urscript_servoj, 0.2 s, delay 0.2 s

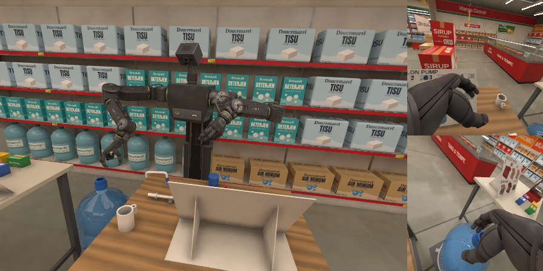R joints 95 40 -120 104 53 -71 133, 547 -196 137, 8 22 -97, 63 -77 -13, 44, tips 13 10 105, 20 67 106, 5 67 105, -8 34 55, -18 33 50. L joints 24 81 -20 131 63 -46 88, 483 236 330, 24 -68 -69, -94 -34 0, 43, tips 13 -12 105, 20 -66 106, 5 -68 105, -8 -34 55, -18 -33 50. Torso joints 784. Base. Camera 1191 487 574, -90 -31 -30, -34 94 5
servoj([1.6545, 0.7022, -2.0891, 1.8234, 0.9300, -1.2375, 2.3166]) # right
rq_move(115) # right
set_thumb([0.013, 0.010, 0.105]) # right
set_index([0.020, 0.067, 0.106]) # right
set_middle([0.005, 0.067, 0.105]) # right
set_ring([-0.008, 0.034, 0.055]) # right
set_little([-0.018, 0.033, 0.050]) # right
servoj([0.4213, 1.4170, -0.3502, 2.2941, 1.0992, -0.8104, 1.5415]) # left
rq_move(120) # left
set_thumb([0.013, -0.012, 0.105]) # left
set_index([0.020, -0.066, 0.106]) # left
set_middle([0.005, -0.068, 0.105]) # left
set_ring([-0.008, -0.034, 0.055]) # left
set_little([-0.018, -0.033, 0.050]) # left
set_torso([0.784])
set_base([0.000, 0.000, 0.0000])

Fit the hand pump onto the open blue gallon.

servoj([1.6270, 0.5719, -2.1041, 1.8922, 0.6148, -1.0498, 2.3194]) # right
rq_move(128) # right
set_thumb([0.013, 0.012, 0.104]) # right
set_index([0.020, 0.066, 0.105]) # right
set_ring([-0.008, 0.034, 0.054]) # right
set_little([-0.017, 0.033, 0.050]) # right
servoj([0.6392, 1.1877, -0.6184, 2.1006, 1.0207, -1.2875, 1.0814]) # left
rq_move(148) # left
set_thumb([0.012, -0.014, 0.105]) # left
set_index([0.020, -0.065, 0.106]) # left
set_middle([0.005, -0.065, 0.105]) # left
set_ring([-0.008, -0.034, 0.056]) # left
